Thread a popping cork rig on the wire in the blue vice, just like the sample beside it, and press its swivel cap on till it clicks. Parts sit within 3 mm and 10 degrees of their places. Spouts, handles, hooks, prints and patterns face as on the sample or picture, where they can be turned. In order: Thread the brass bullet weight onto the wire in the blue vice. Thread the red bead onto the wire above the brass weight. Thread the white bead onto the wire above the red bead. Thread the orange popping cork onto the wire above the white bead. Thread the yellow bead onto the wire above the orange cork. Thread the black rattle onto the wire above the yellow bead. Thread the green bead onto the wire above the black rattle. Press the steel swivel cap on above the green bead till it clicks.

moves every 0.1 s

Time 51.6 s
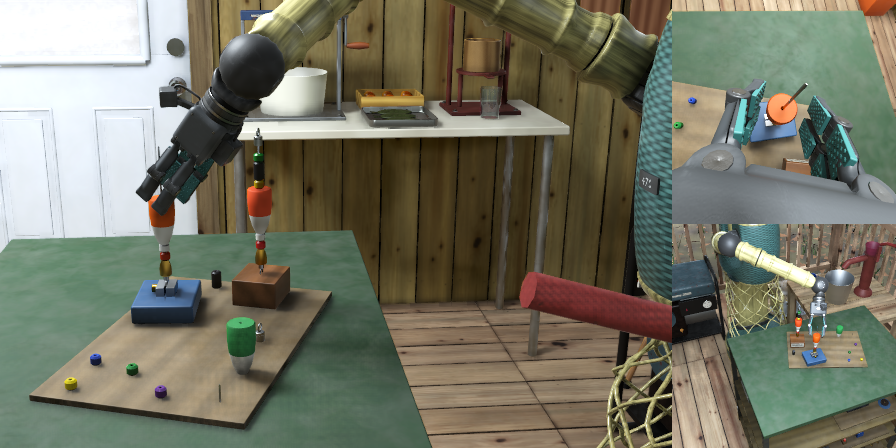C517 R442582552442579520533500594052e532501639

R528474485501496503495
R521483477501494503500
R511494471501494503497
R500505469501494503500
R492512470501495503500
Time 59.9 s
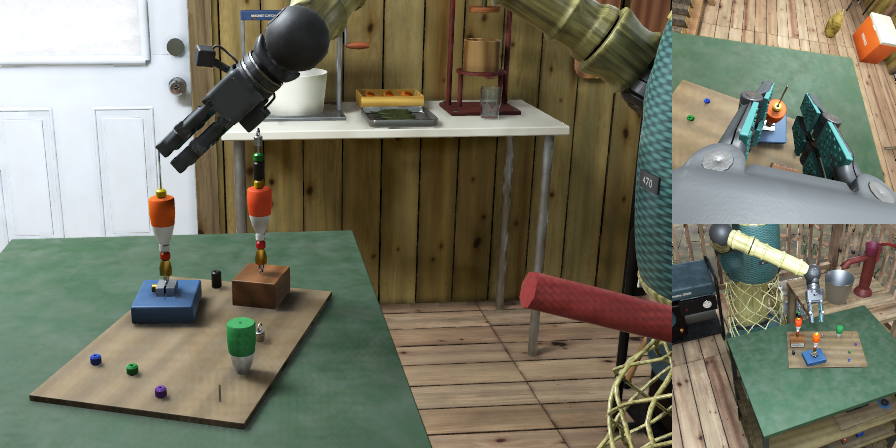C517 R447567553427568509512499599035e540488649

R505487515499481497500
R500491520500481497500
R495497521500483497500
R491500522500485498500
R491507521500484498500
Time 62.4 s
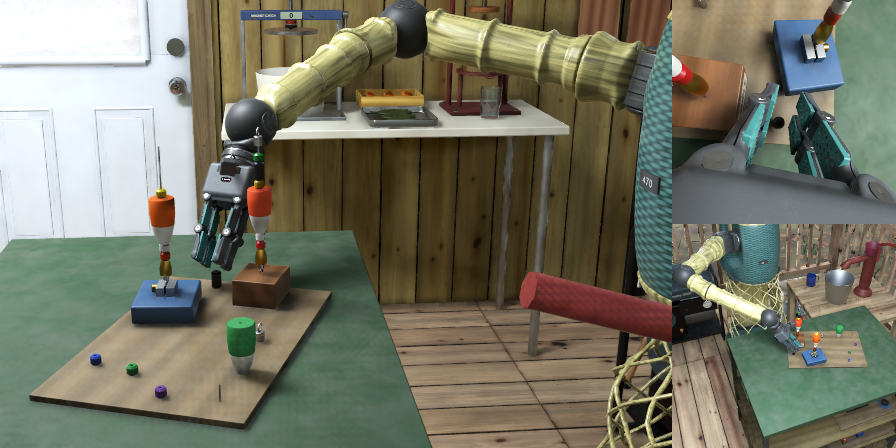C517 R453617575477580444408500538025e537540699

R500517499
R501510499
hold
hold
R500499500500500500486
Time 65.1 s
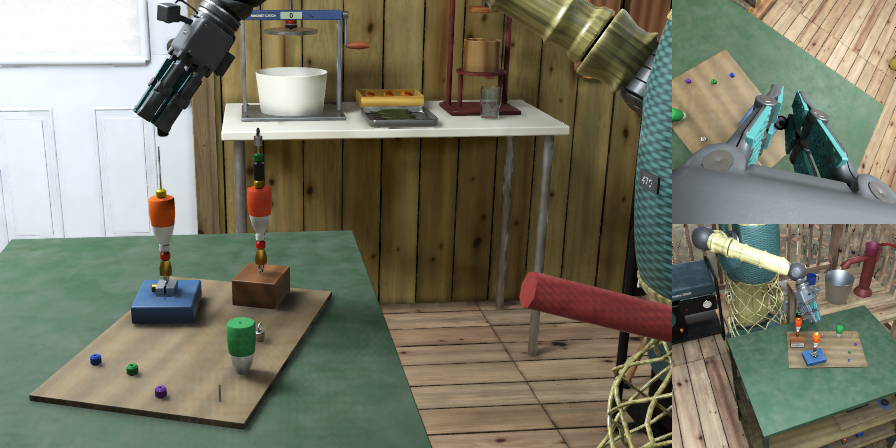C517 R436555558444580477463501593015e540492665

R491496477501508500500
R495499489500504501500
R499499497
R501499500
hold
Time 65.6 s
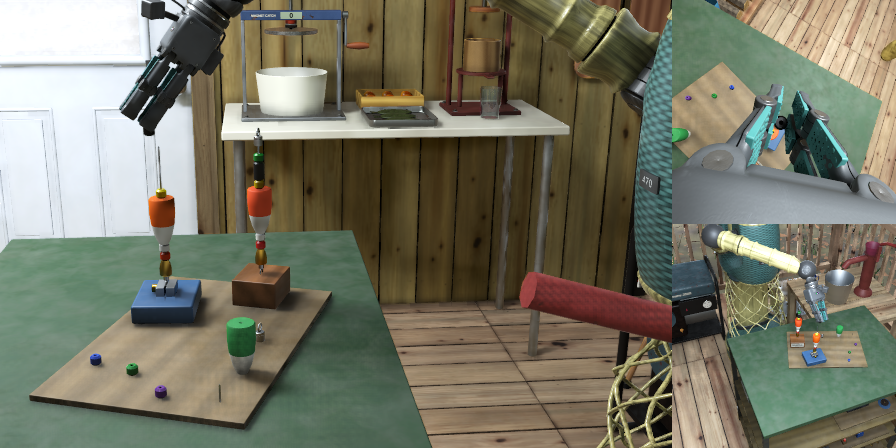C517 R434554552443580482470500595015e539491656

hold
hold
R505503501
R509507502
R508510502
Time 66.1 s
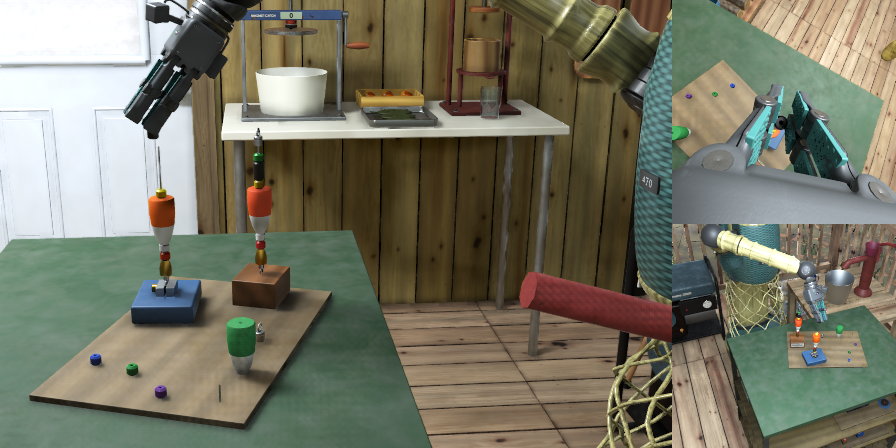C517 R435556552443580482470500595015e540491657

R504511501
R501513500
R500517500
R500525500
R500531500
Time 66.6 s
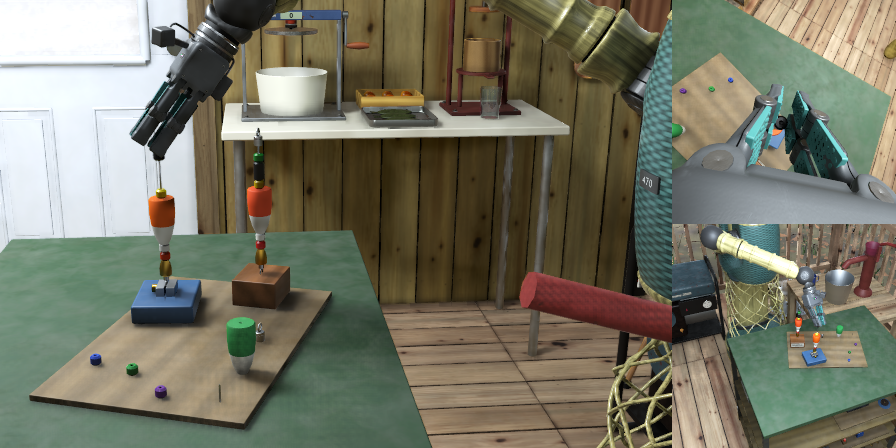C517 R436565552443580482470500595015e538493657

R500527500
R501519500500500500521
R501509500
hold
hold
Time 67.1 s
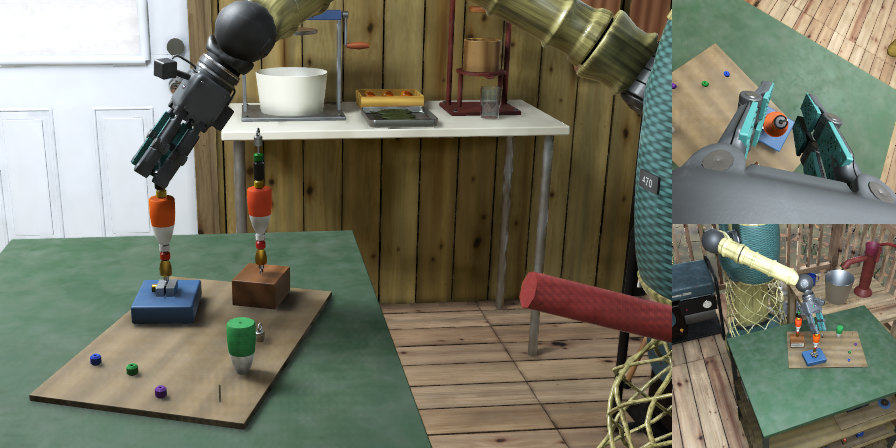C517 R436574552443580482470500595036e537496657

hold
hold
hold
R493491497500497500500
R486482494500494501500
R480477487499491502500
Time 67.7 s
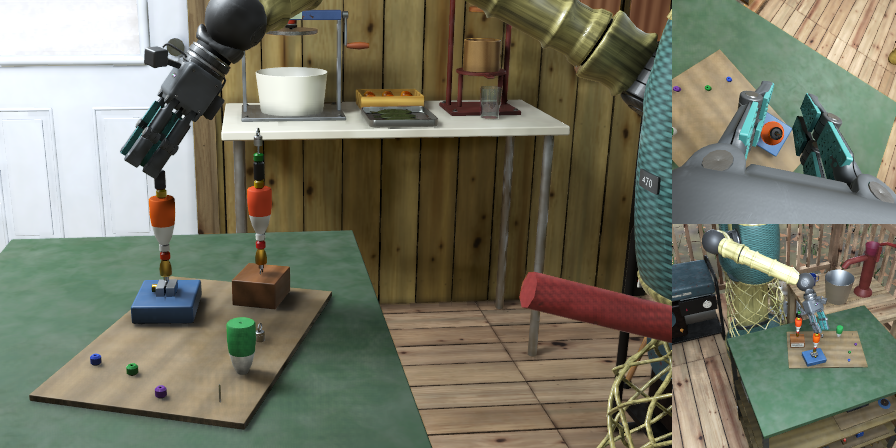C517 R432569550443579478464500593036e536497657

R478478479499490502497
R484489470499494502500
R493502463499499503500
R501513463499502503500
R505517469499504502500
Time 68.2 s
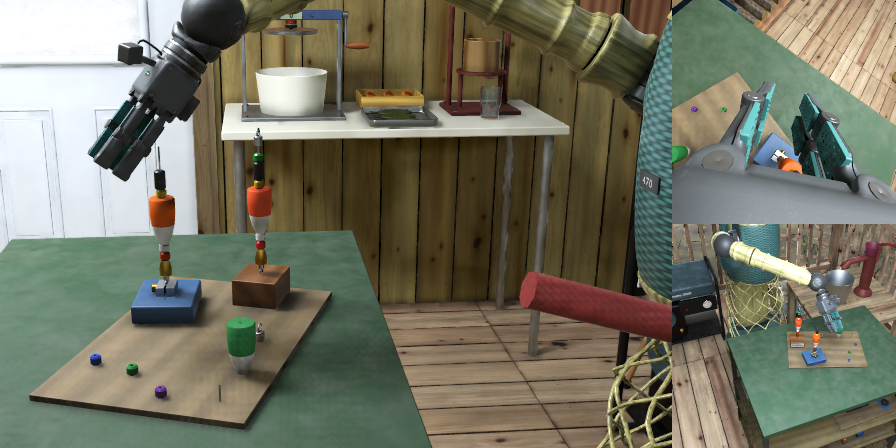C517 R427568533442577474459500591033e532502644

R507518475499505501500
R507518478499504501500
R509525474500504502500
R510533469500505502497
R510539467499504502500
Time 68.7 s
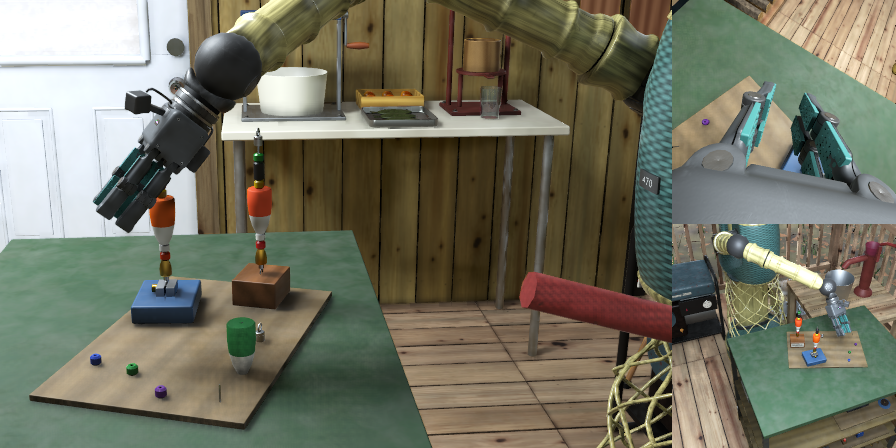C517 R431582518438575478467500594030e531504629

R509543469499503502500
R507544472
R505546475500500502500
R504547477499498502500
R504545480499497502500
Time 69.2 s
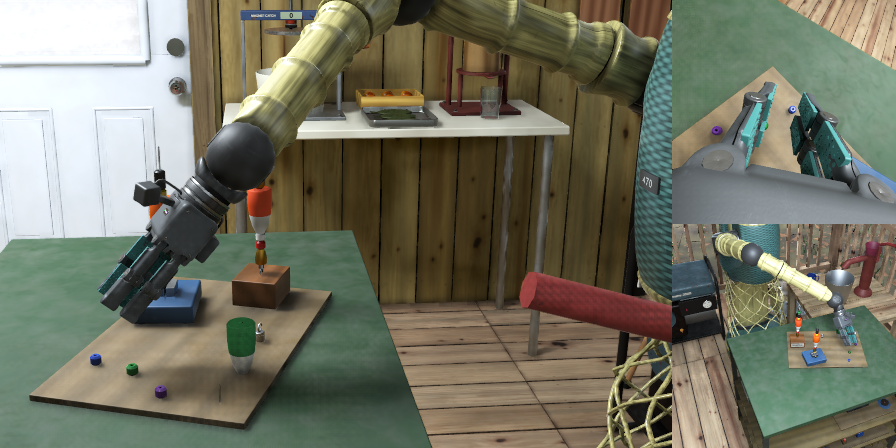C517 R434608504436573478467500594030e528516613

R502535487
R501523491500498501500
R501512496500498501500
hold
hold
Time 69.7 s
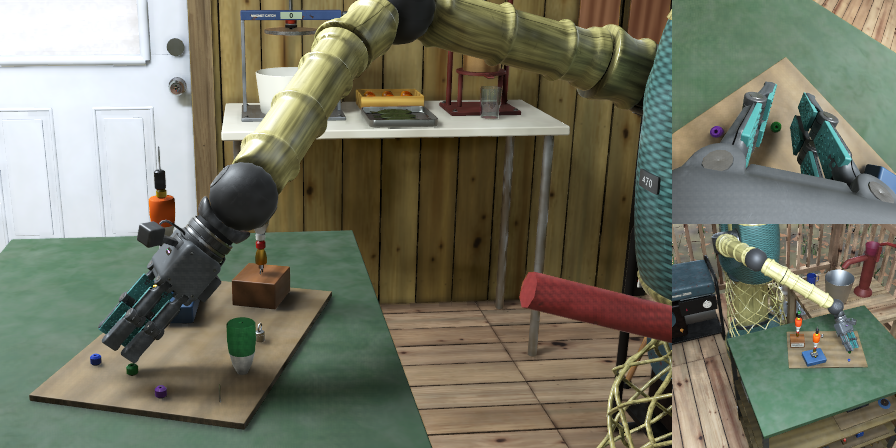C517 R435617501435572476465500594030e527523608

hold
R500506500500500500496e501501497
R500513500500500500494
R500515499
R500512500
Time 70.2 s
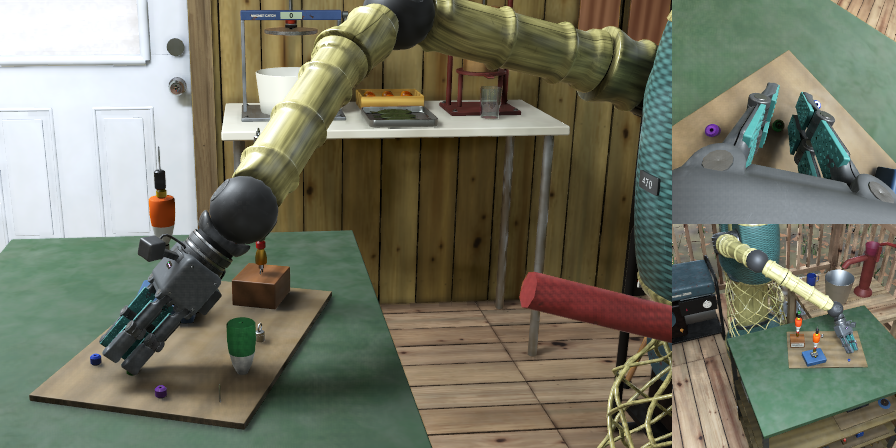C517 R435622501435572476465500594024e527525606

R501506501
R500501500
hold
R500500500500500500486
hold
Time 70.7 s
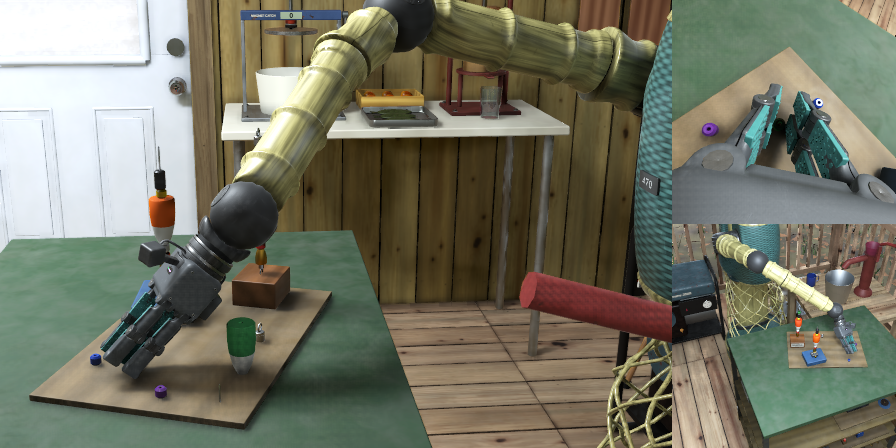C517 R435623501435572476465500594014e527526606

hold
hold
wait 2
R500488501
R500475503
R500464513
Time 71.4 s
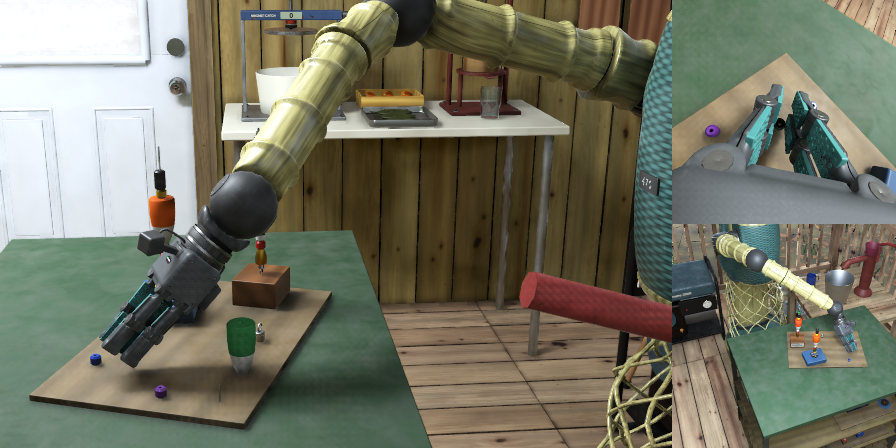C517 R434618502435572476465500594014e527523608

R500459523
R499454529
R499453531500501499500
R499454531
R499454532
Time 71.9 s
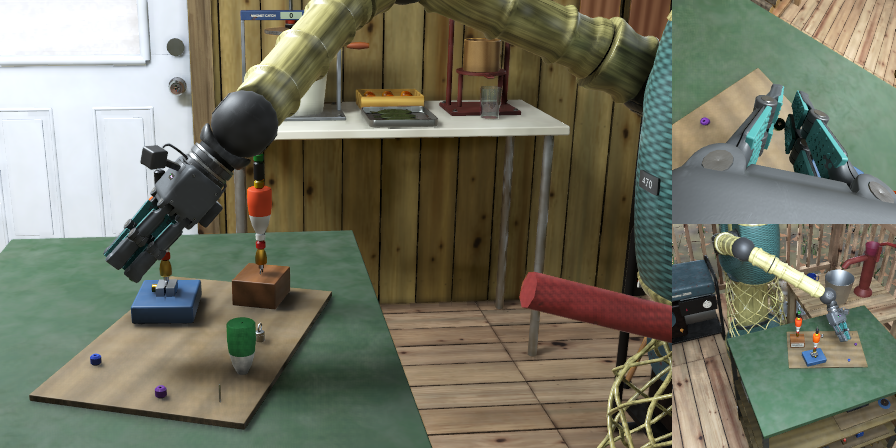C517 R434593516435572476466500594014e530506624

R498454533500501500500
R498454533
R499455533500502500500
R500457533500503500500
R500462531500503499500
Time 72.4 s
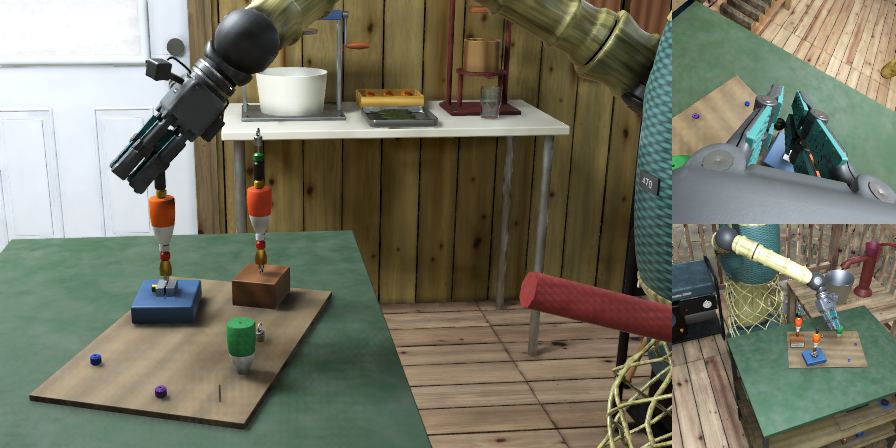C517 R434569535434572478468500595014e537493643

R500469528501503499500
R500478525501503500500
R502484522500503500500
R503487521500500500500e508490518
R503490520500497500500
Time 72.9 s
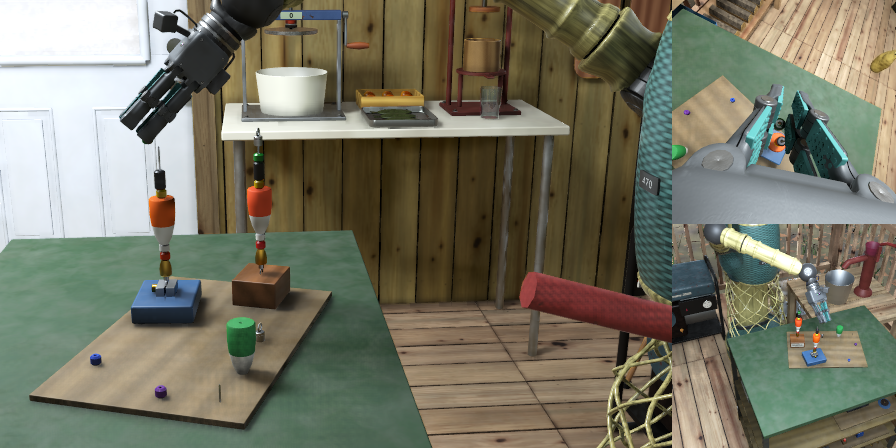C517 R434557548433572480472500596014e542487654

R502494512
R500498503
hold
hold
R504504502
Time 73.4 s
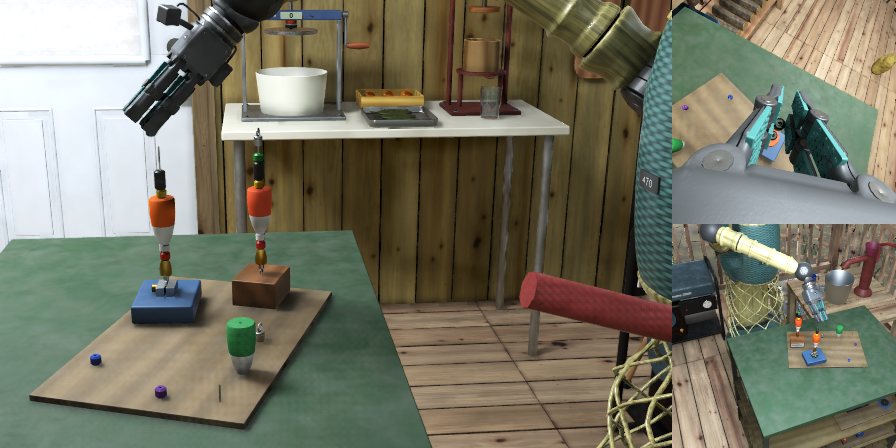C517 R435555551434572479470500595014e543486657

R507508503
R506510501
R503511500
R500515500
R500519500
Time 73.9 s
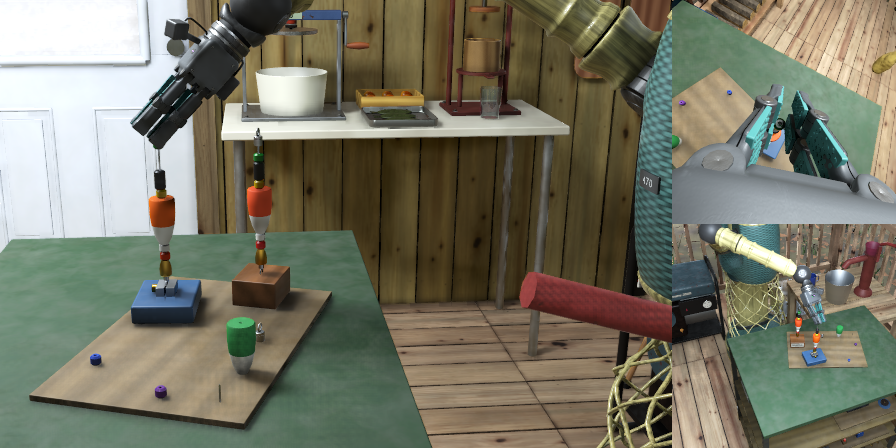C517 R437561552434572479470500595014e542487658

R501519500
R501515499500500500521
R500509499
hold
hold
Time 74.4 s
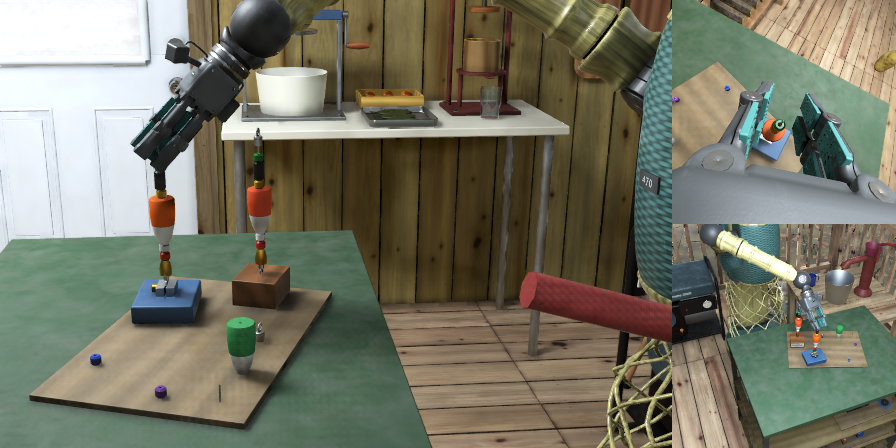C517 R437568552434572479470500595035e541489657

hold
hold
hold
R507492503501495498500
R514484505502489495497
R519482502503486494497
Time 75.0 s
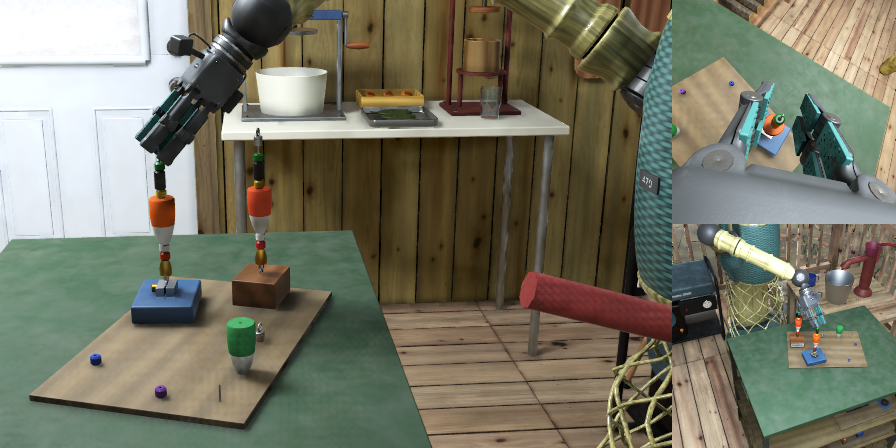C517 R440565553438574475463500593032e542489662

R521487496503484493500
R520495486504483492500
R518501481504484493500
R515508478504486494500
R515515477504487495500
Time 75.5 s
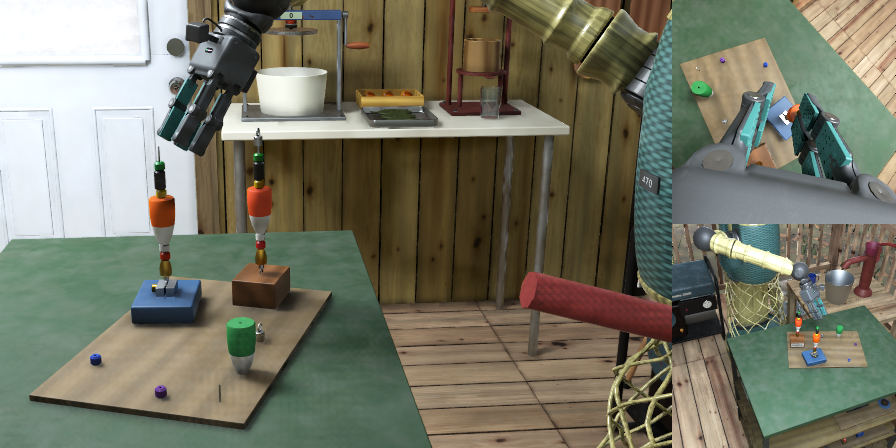C517 R450563547456583465438500578032e539495665

R516524476505486494500
R517532477506484493497
R518537478507483494500
R518539479507483495500
R519539481508483495500
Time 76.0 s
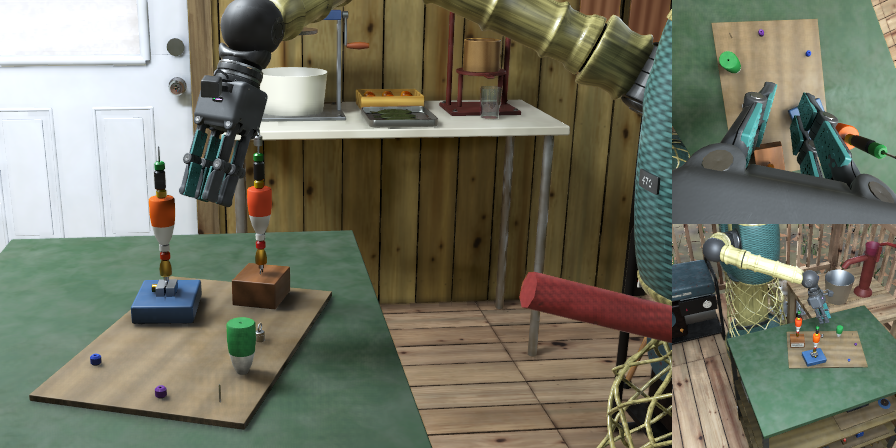C517 R459580534476591466417500556029e531507656

R520542482508483495500
R519544482508484495500
R519545483509484496497
R519544484509483497500
R519542485509484498500
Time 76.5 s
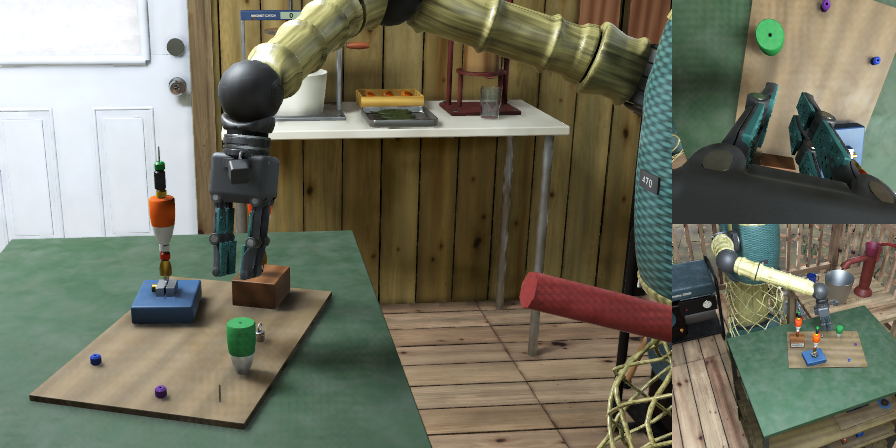C517 R469604525493597477404500527026e525520643

R516535488508488498500
R511525491505491499500
R506512496503495500500
hold
hold
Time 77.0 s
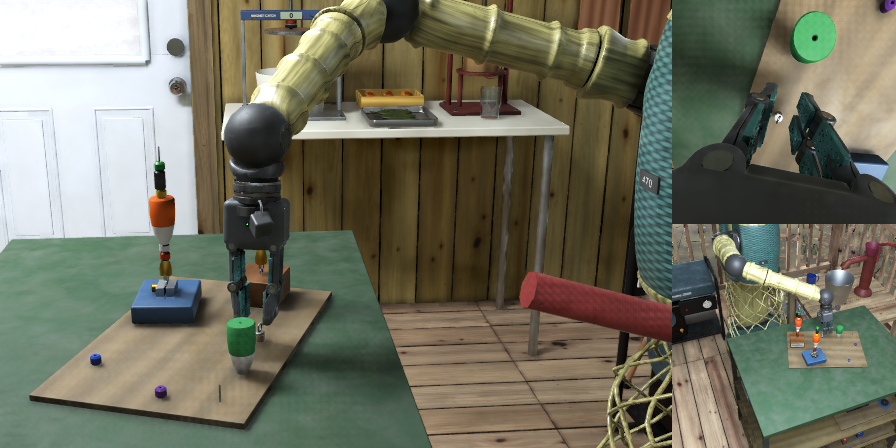C517 R475616521498599485401500513026e523525634

hold
R498503500500506500495
R497506500500512500489
R498508501500513500500
R498509501500512500487
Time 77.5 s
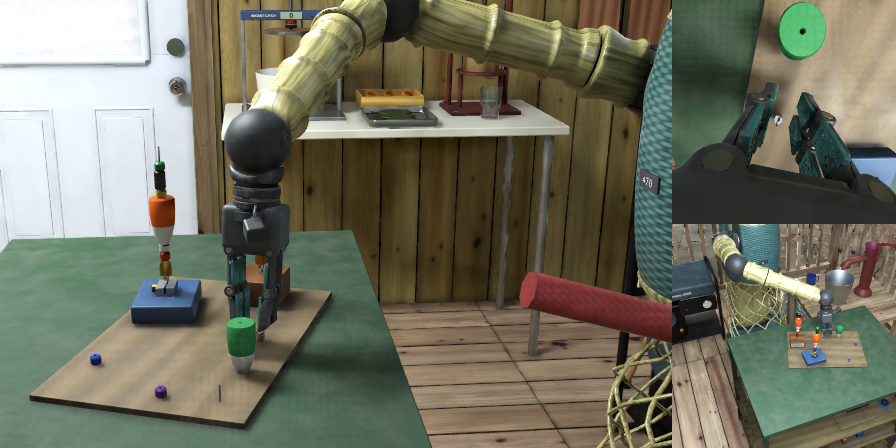C517 R474618521496599485403500526026e523525634

R498510501500509500500
R499510500500505500500
R500506500
R501502500
hold
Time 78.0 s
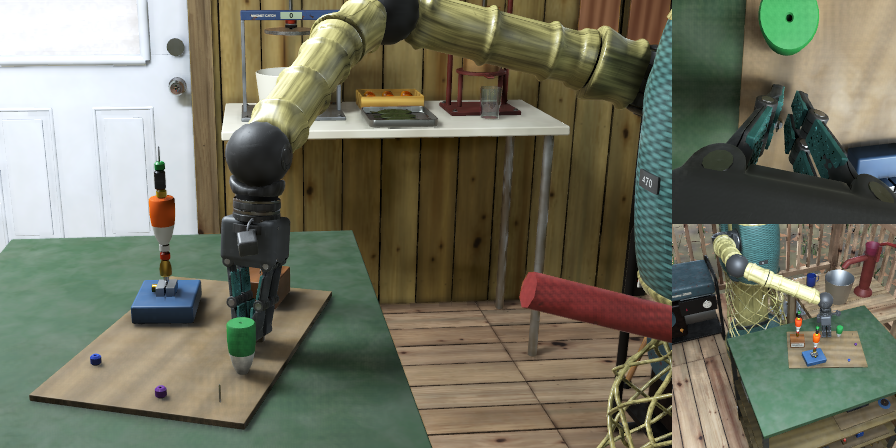C517 R473622521495599486406500535013e523526633

R500499500500500500487
R500499500
hold
hold
hold
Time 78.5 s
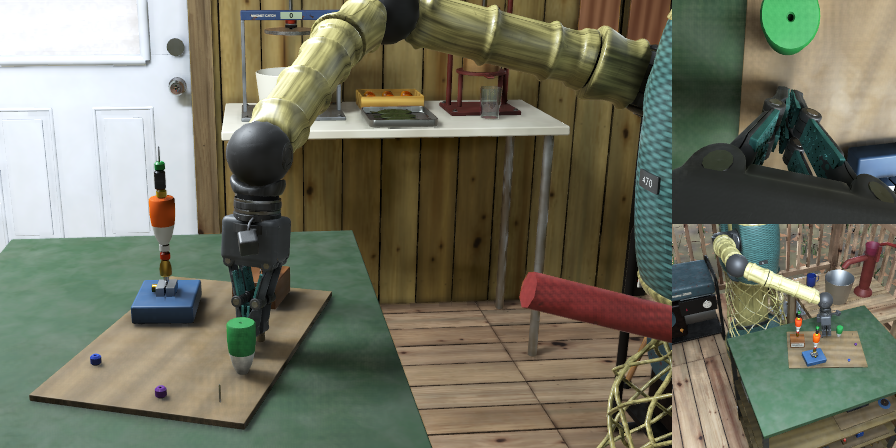C517 R473622521495599486406500535001e523525633

hold
R500489500
R498477502
R493466508500498500500
R487460515500495500500
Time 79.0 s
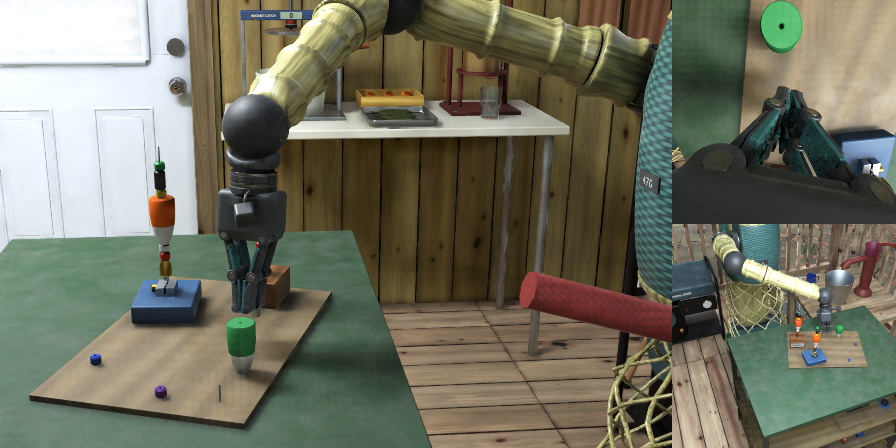C517 R471611524495599485405500533001e524522635

R483457520500494500500
R482456521500494500500
R481455521500493500500
R482456520500493500500
R481457521500494500500
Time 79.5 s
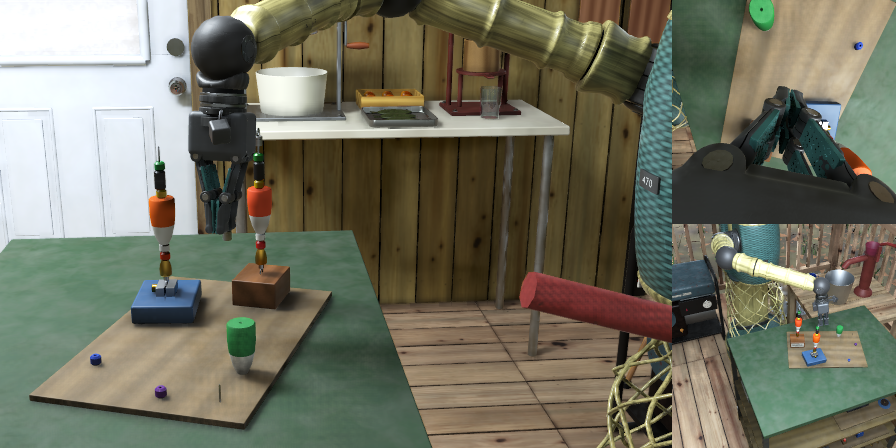C517 R461586535497599484402500521001e527515644

R481456521500494500500
R480456521501493500500
R480457521501493500500
R482460520500494500500
R483465519500495500500
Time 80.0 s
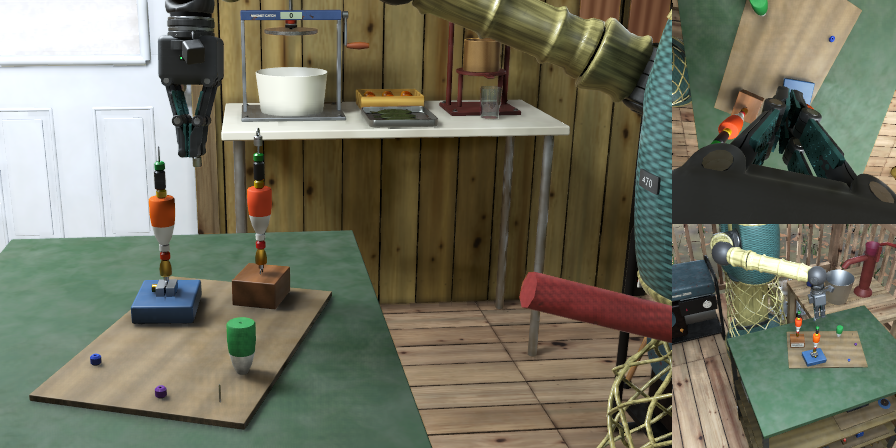C517 R450563547499599484400500508001e529509648

R486474515501495500500
R486482510501496500500
R478486509500495500500
R469487510500494500500
R470494506500495500500
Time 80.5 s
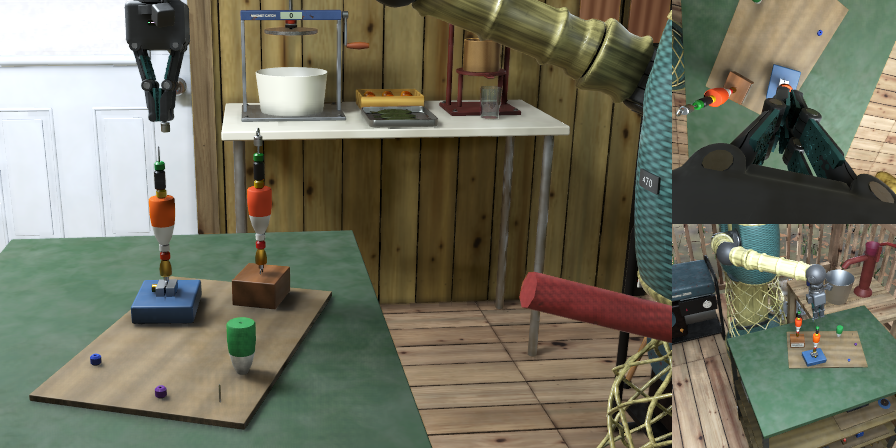C517 R438554554501599484400501498001e528510642

R477499502501497501500
R488500500
R497500500
hold
hold
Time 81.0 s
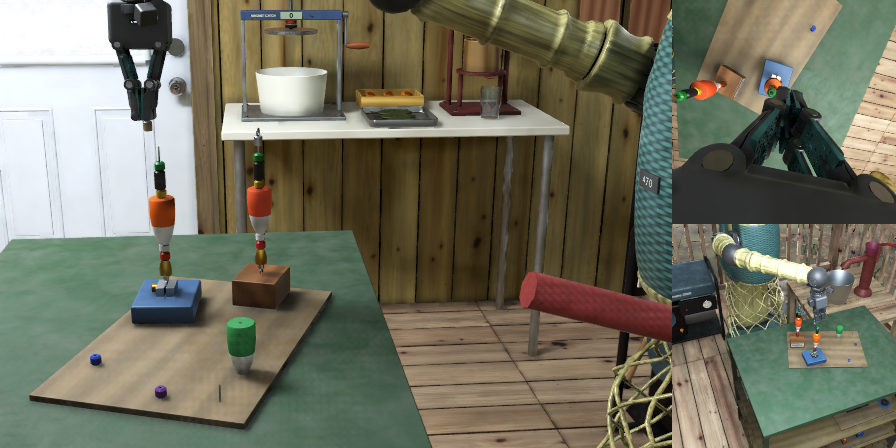C517 R433554554500599485400500497001e527512636

hold
hold
hold
R500500499
hold
hold
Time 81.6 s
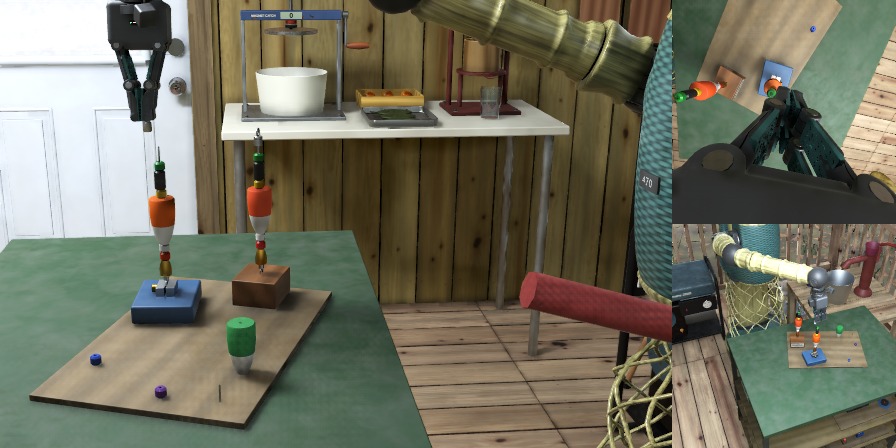C517 R433554554501599485400500497001e527512635

hold
R507501492
R513503485
R513506485
R509508489
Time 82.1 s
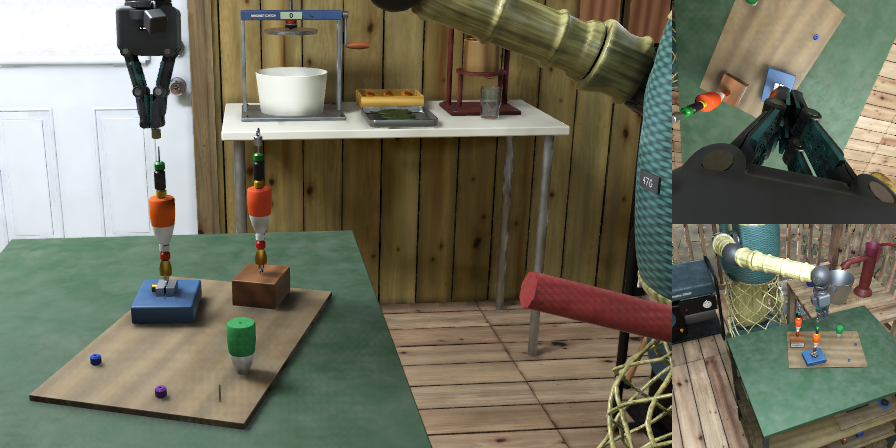C517 R438556548500599485400500497001e527512636

R504510495
R501511499
R500511500
R500512500
R500512500e500502502
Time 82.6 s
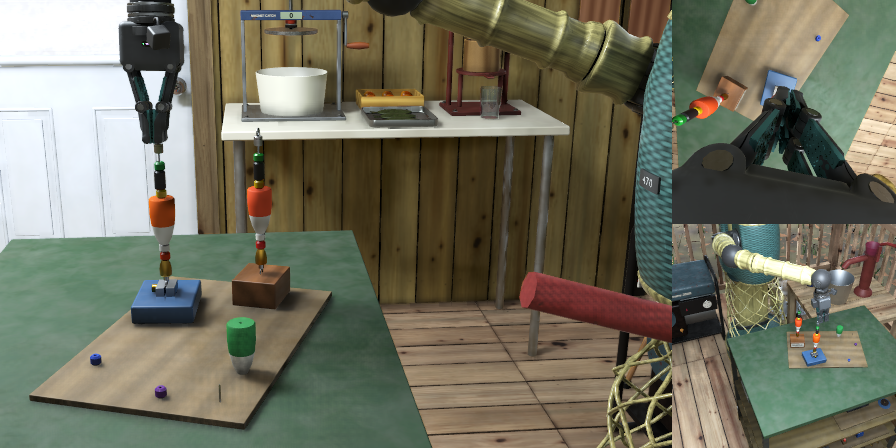C517 R438561547500599485400499497001e527514637

R501516500
R500521500499500499500
R499525500
R499526500
hold
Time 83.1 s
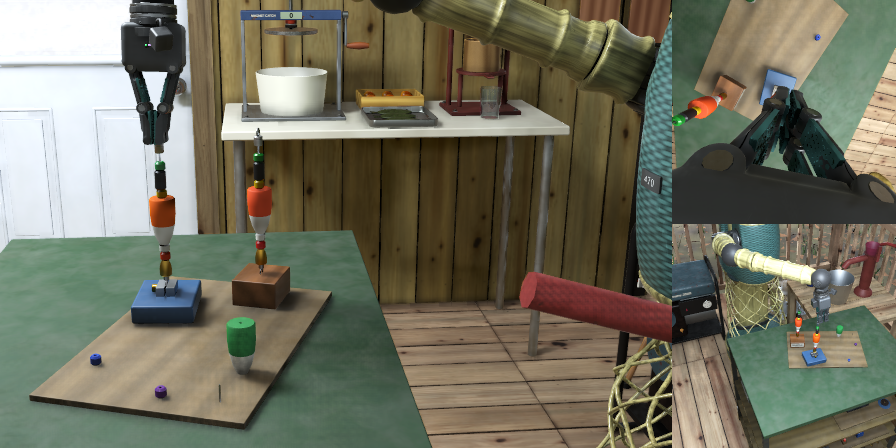C517 R439561547499599485400498496002e527513636

hold
hold
R499517500
R499511500
R500504500
R500499500
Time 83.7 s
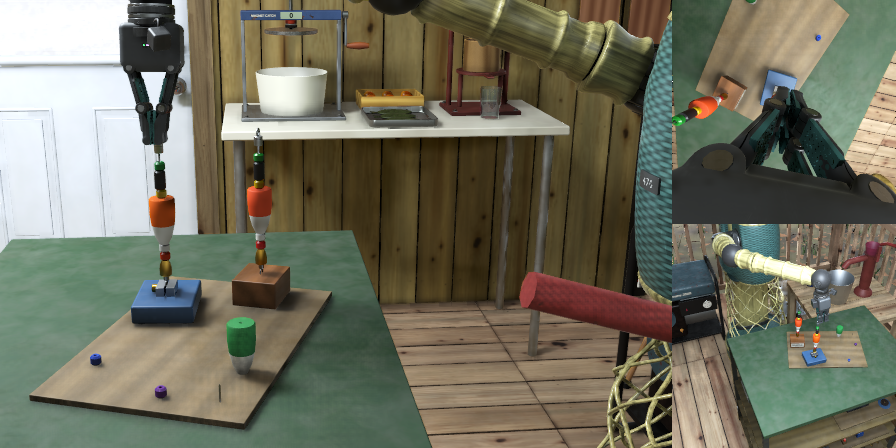C517 R438561547500599485400500496001e527513636

R500498500
hold
hold
hold
R501499500500500500528
hold
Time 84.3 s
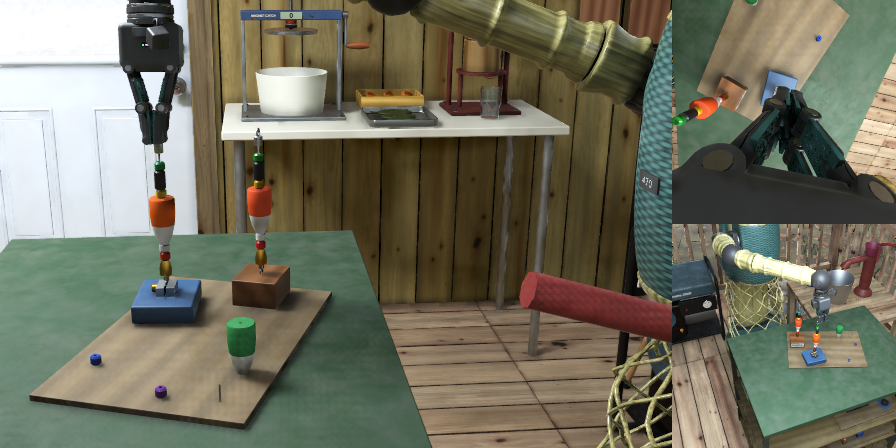C517 R438561547501599485400500497006e527513636

hold
hold
R500499501500500500507
R500490506
R500480513500500500512
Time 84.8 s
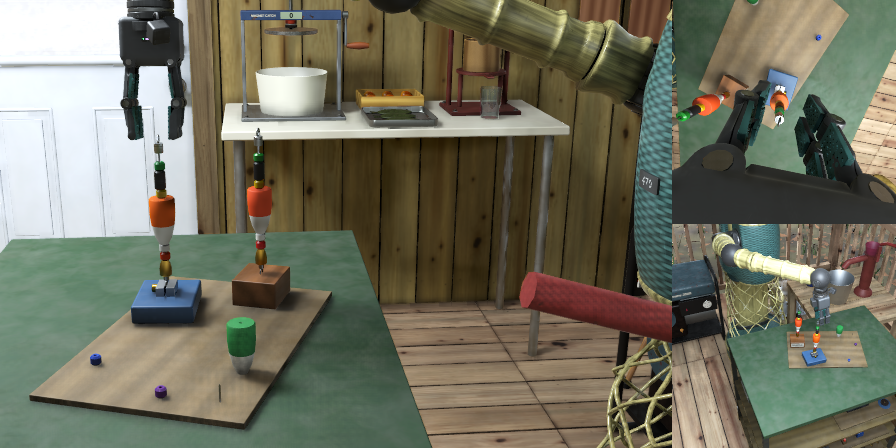C517 R438558549501599485400500497045e527512637

R499475526
R499474537500500500512
R498476544
R498479545500500500505
R499485536
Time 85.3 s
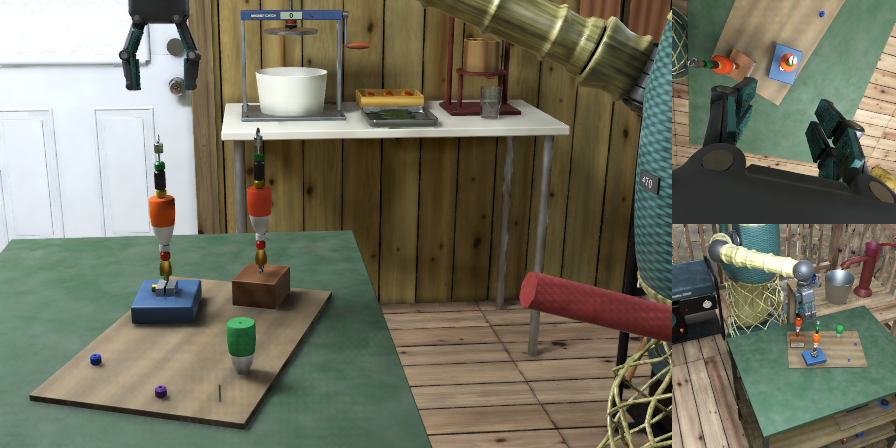C517 R438545570500599484400500497070e530507651

R499489524
R500495511
R500499503
hold
hold
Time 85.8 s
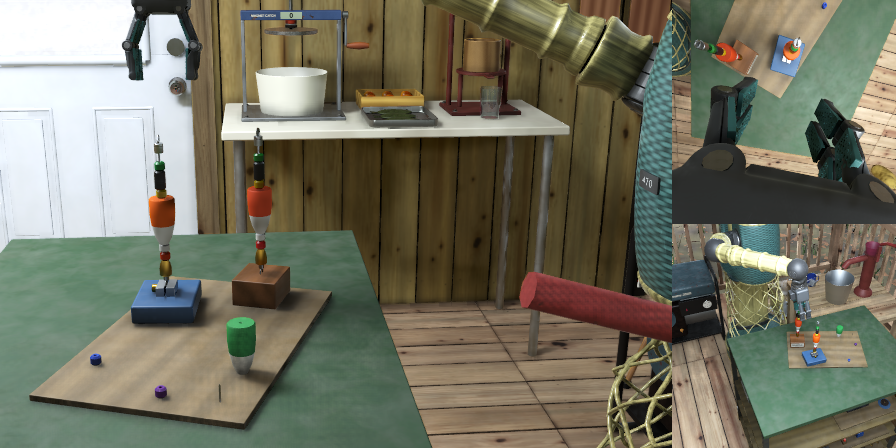C517 R437543575501599484400500497070e532506655

hold
hold
hold
hold
hold
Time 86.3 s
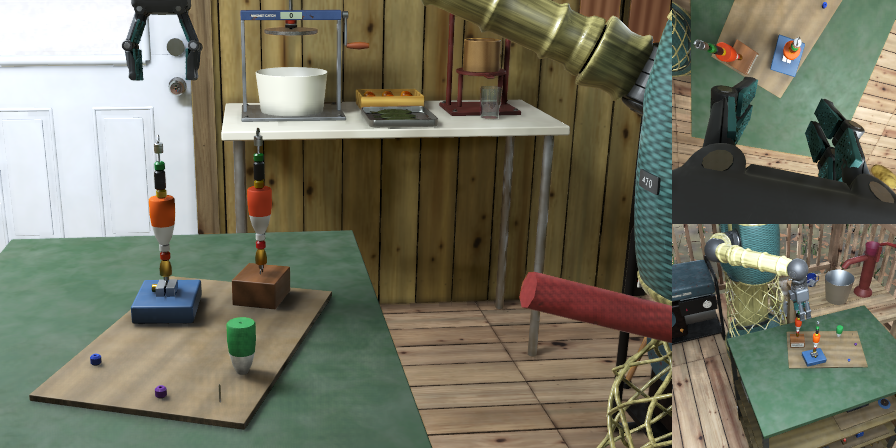C517 R437543575501599484400500497070e532506655

done
